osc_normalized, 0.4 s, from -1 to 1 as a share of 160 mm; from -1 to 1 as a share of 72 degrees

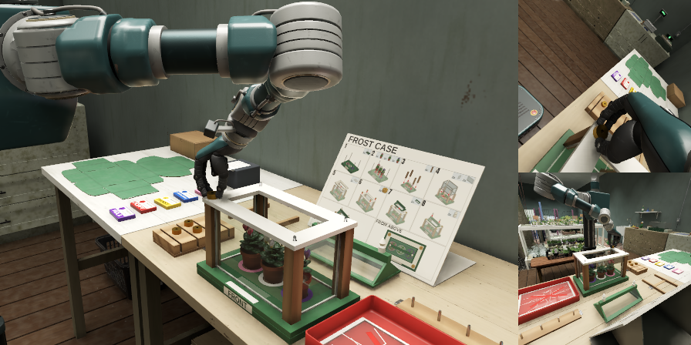R 396 -45 212, 0 -1 -100, -20 98 -1, 18, tips 13 31 124, 24 63 125, 6 63 125, -10 43 56, -22 42 51. Base. Camera -139 -849 565, 61 73 -30, 77 -64 1

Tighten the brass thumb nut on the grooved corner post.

[0.001, 0.001, 0.009, -0.002, 0.004, 0.259, 0.54, -0.025, -0.062, 0.012, 0.006, 0.029, 0.007, -0.002, 0.028, 0.008, 0.000, 0.000, 0.000, 0.000, 0.000, 0.000, 0.000, 0.000, 0.000]
